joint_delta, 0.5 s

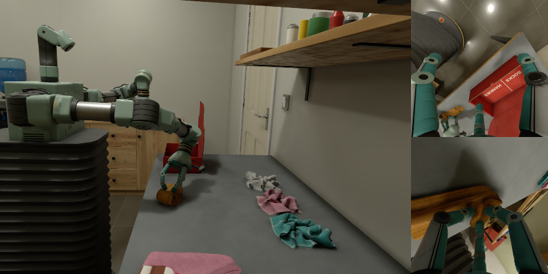R joints 92 4 -117 66 -130 136 -54, 499 -148 40, -30 -57 -76, -36 -67 65, 24, tips 0 -20 146, 17 10 147, -17 10 146. L joints 88 70 -63 131 -128 140 85, 338 331 199, 0 0 -100, 26 97 0, 142, tips 0 82 147, 71 -41 147, -71 -41 147. Torso joints 306. Base. Camera 526 -1142 443, 9 98 -20, 100 -9 4

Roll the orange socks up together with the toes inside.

R515576585603500459567520t500490500i509505500m491505500 L500500500500500500500500
